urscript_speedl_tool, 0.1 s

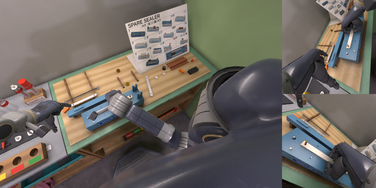R -139 618 286, 0 100 1, -49 -1 87, 6, tips 17 32 106, 18 61 108, 6 43 68, -10 41 60, -21 40 55. L -346 547 198, 0 100 0, -24 0 -97, 71, tips 15 12 123, 16 -105 124, 6 -44 75, -10 -40 66, -21 -39 59. Base. Head -30 60. Camera 683, 0 87 50, 100 0 0

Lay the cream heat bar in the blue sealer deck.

speedl(in_tool([0.000, 0.000, 0.000, 0.00, 0.00, 0.00]), a=5) # right
rq_move(243) # right
set_thumb([0.000, -0.010, 0.000]) # right
set_index([0.000, 0.015, 0.005]) # right
set_middle([0.000, 0.000, 0.000]) # right
set_ring([0.000, 0.000, 0.000]) # right
set_little([0.000, 0.000, 0.000]) # right
speedl(in_tool([-0.029, -0.173, -0.018, 0.00, 0.00, -0.75]), a=5) # left
rq_move(117) # left
set_thumb([0.000, -0.031, 0.002]) # left
set_index([0.004, 0.023, -0.002]) # left
set_middle([0.000, 0.000, 0.000]) # left
set_ring([0.000, 0.000, 0.000]) # left
set_little([0.000, 0.000, 0.000]) # left
set_base([0.000, 0.000, 0.00])
set_head([0.00, 0.00])
